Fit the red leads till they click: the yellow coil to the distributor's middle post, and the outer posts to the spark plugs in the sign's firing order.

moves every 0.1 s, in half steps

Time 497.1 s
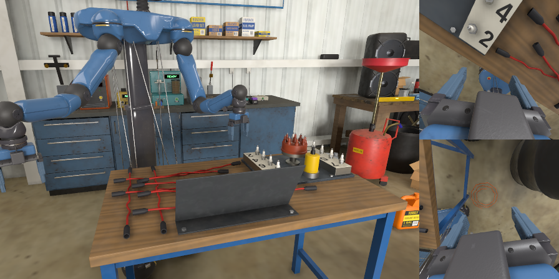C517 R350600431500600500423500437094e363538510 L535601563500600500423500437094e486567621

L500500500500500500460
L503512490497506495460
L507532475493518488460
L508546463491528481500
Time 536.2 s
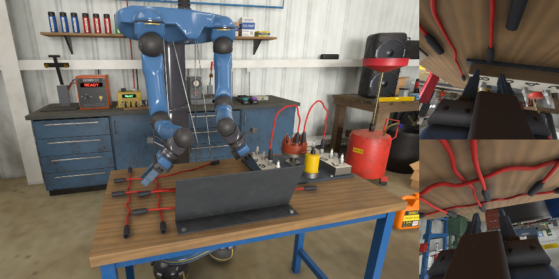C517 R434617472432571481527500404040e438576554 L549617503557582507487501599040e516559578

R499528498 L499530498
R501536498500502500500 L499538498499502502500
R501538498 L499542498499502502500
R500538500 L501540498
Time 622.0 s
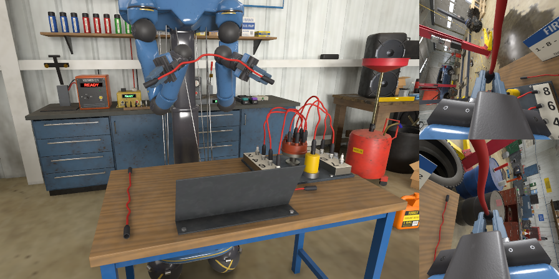C517 R450522467461541418464411473018e440557558 L555522494570540441455589507018e522558582

B492524496
B491527496
B490530495
B488534494
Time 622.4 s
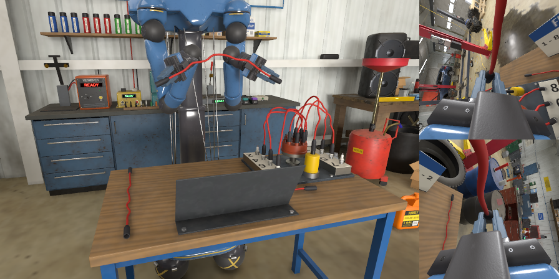C517 R459522474460541418463411474018e449557565 L564522500569540440455589507018e531558589

B488537494
L503500503 B487540494
B486542493
R504498501 B485544492
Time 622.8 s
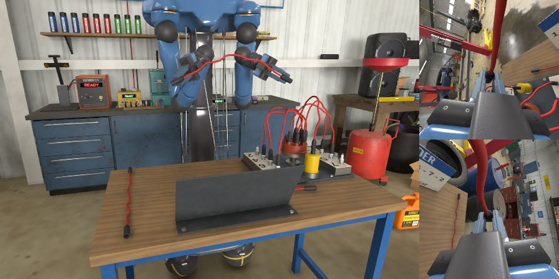C517 R471522484458541419463411474018e464557576 L577522508568540438455589508018e546558597

B485546492
B484548492
B483550492
B483551492
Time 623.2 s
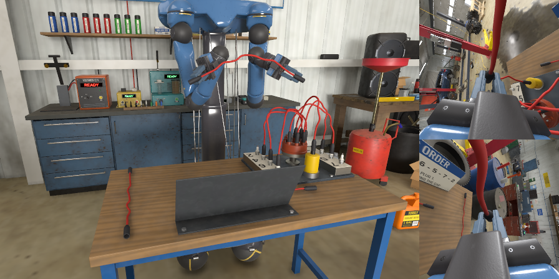C517 R487522496456541420462411475018e482556588 L593522517566540437455589509018e565558608

B483551491
B483551491
B483552491
B483552491
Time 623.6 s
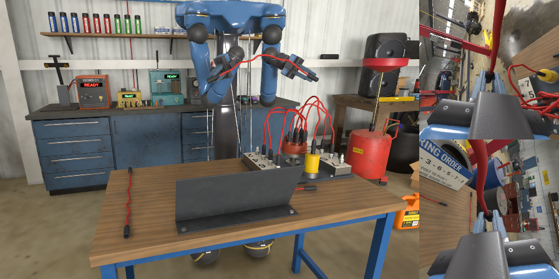C517 R504522509454541421462411476018e501556600 L611522527565540435456589510018e585558618

B483551491
B483550492
B483550492
B484548492
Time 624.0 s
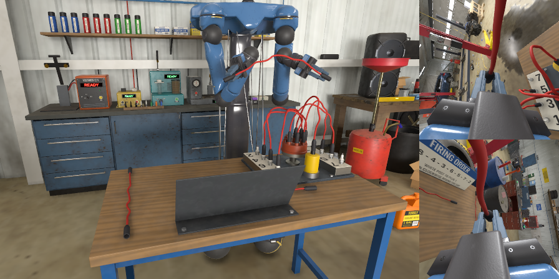C517 R521522521452541422461411477018e520556612 L628522536563540433456589511018e604558628

B485546492
B485544493
B486542493
B487540493
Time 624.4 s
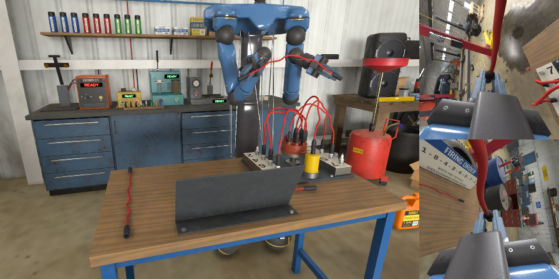C517 R537522531450541424460411478018e538556623 L644522544561540432456589512018e622558636

B488537494
B489533494
B490530495
B491527496
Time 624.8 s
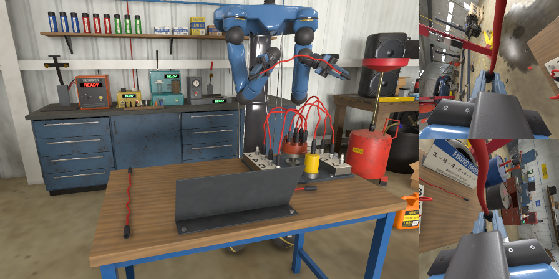C517 R549522539449541425460411479018e551556630 L656522549560540431456589513018e636558642

B492523496
B493519496
B495516497
B496512498
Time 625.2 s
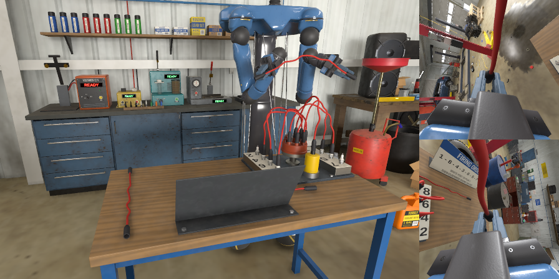C517 R555522543448541425460411479018e559556634 L663522553559540430456589514018e644558645

B497508499
hold
hold
hold
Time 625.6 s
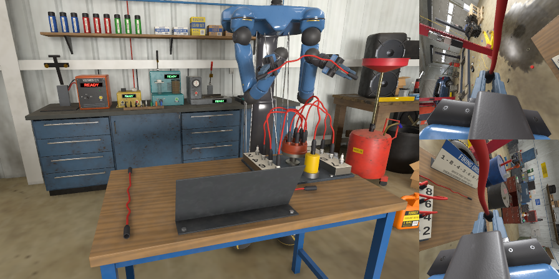C517 R557522544448541425460411479018e561556635 L665522553559540430456589514018e646558646

hold
hold
hold
R520516512499504487500 L502526492503506511500
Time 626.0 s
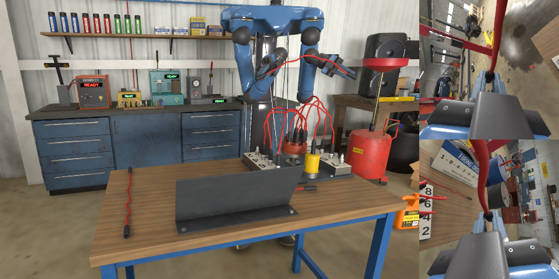C517 R557522544448541425460411479018e561556635 L664522553559540430457589514018e646558646

R535536522500508475500 L500556484506514522500
R548550528501512467500 L500576477508518531500
R558558532501512459500 L497588472508522538500
R561562533499512456500 L496594470509524542500
